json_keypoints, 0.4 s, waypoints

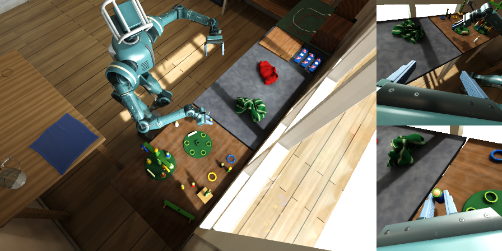R 625 -185 76, 68 23 -69, 32 -95 1, 23. L 507 289 202, 34 -75 -58, -91 -41 0, 110. Base. Camera 630 -847 1322, -10 42 -90, 95 31 4
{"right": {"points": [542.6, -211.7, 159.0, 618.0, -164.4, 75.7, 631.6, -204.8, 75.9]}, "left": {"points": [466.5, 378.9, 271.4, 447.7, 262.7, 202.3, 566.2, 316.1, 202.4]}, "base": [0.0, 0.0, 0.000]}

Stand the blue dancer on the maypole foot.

{"right": {"points": [528.8, -334.8, 181.8, 613.6, -318.8, 97.8, 615.3, -338.8, 98.1]}, "left": {"points": [466.5, 378.7, 271.4, 447.7, 262.6, 202.3, 566.2, 316.0, 202.5]}}
